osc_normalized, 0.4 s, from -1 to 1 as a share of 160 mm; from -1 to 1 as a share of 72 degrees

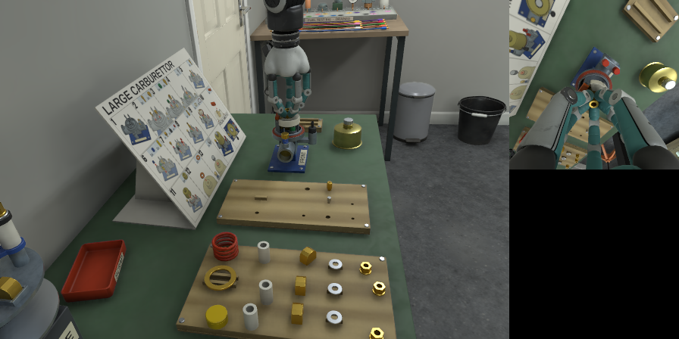R 655 -171 138, 0 0 -100, -100 4 0, 13, tips 0 -15 147, 13 -4 148, 8 12 147, -8 12 147, -14 -5 147. Base. Camera 298 615 492, 44 -74 -51, -88 -47 -7

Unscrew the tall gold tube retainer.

[0.000, -0.001, 0.001, 0.000, 0.000, 0.228, 1.00, 0.000, 0.038, -0.024, -0.053, 0.015, -0.035, -0.033, -0.047, -0.034, 0.032, -0.040, -0.031, 0.050, 0.016, -0.030, 0.000, 0.000, 0.000]
